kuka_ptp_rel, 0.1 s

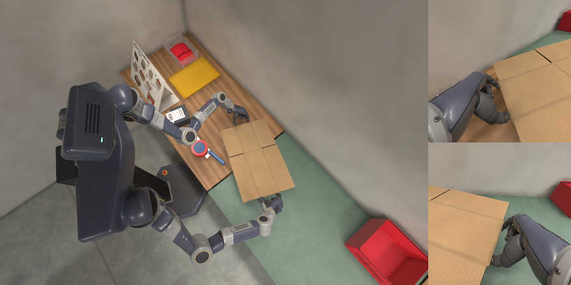R joints 55 51 -78 52 90 -42 -13, 610 -292 116, 1 50 -87, 100 -1 0, 43, tips 15 7 124, 15 87 125, 6 43 74, -10 40 66, -21 39 60. L joints -25 44 75 63 3 -68 -39, 610 178 114, 0 -49 -87, -100 -1 0, 42, tips 13 -8 124, 15 -87 126, 6 -43 74, -10 -40 66, -21 -39 59. Torso joints 701. Base. Camera 336 -304 1266, 6 33 -94, 96 -28 -4

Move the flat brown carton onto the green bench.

R: PTP_REL {A1 -0.09, A2 0.03, A3 -0.02, A4 -0.03, A5 -0.04, A6 0.04, A7 0.08}
R: GRIP(42.9)
R: SET_index({index_x 0.9, index_y -0.7, index_z -0.7})
L: PTP_REL {A1 0.16, A2 0.04, A3 -0.03, A4 -0.17, A5 -0.02, A6 0.03, A7 -0.05}
L: GRIP(43.0)
L: SET_thumb({thumb_x -0.9, thumb_y 1.3, thumb_z 0.2})
SET_base({forward -0.2, left -4.5, turn_left 0.21})
